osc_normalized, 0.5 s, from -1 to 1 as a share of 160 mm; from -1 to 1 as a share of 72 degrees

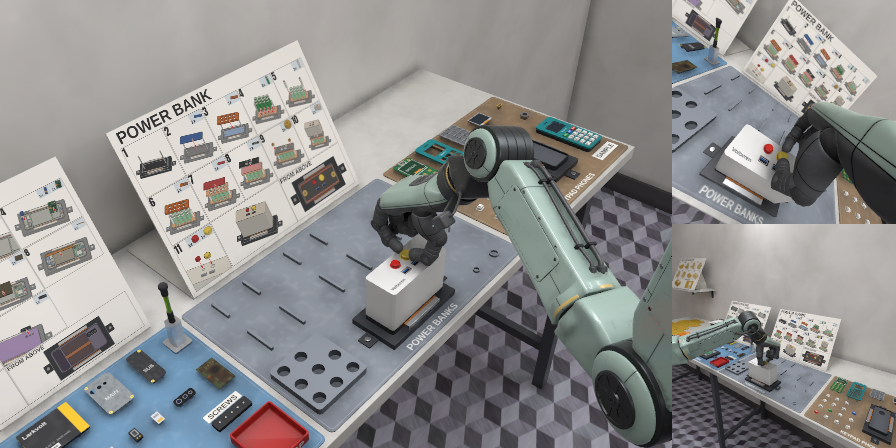R 544 -81 921, 0 1 -100, 99 17 0, 4, tips 22 38 129, 24 70 131, 8 53 76, -14 51 67. Base. Camera -53 497 1665, 62 -46 -64, -62 -79 -3

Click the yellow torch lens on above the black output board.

[0.000, -0.002, 0.000, 0.000, 0.000, 0.000, 1.00, -0.004, -0.046, 0.021, -0.007, 0.039, 0.023, 0.000, 0.000, 0.000, 0.000, 0.006, 0.000, 0.000, 0.000, 0.000]
